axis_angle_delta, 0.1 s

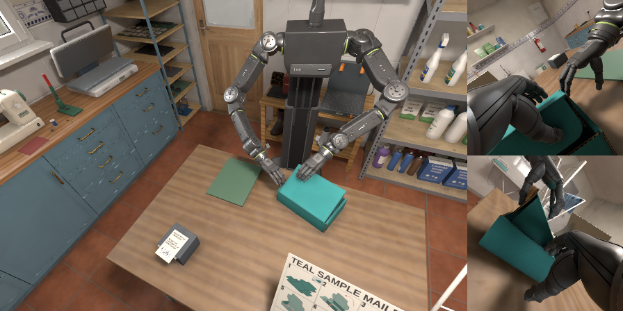R 588 -115 918, 28 32 -90, 59 69 43, 71, tips 13 -2 105, 17 81 105, 3 81 105, -11 81 103, -23 82 89. L 586 -3 975, 17 -35 -92, -74 58 -36, 58, tips 13 -4 104, 18 -74 106, 3 -74 105, -10 -75 102, -23 -75 92. Base. Camera 1315 -96 1832, -67 -20 -71, -20 98 -9

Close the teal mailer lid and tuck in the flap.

right position: 0.1 -0.1 -0.8; rotation: -0.61 0.79 0.02 1.4; gripper: 5.6; thumb: 0.0 0.0 0.0; index: 0.0 -0.1 0.1; middle: -0.1 -0.8 0.2; ring: 0.0 0.1 0.0; little: 0.0 0.0 0.0
left position: 0.2 -0.1 -0.2; rotation: -0.66 -0.73 -0.16 0.2; gripper: 4.2; thumb: -0.2 -0.7 0.0; index: 0.0 0.0 0.0; middle: 0.0 0.1 0.0; ring: 0.0 0.0 0.0; little: 0.0 -0.2 0.0
base: 0.0 0.0 0.0
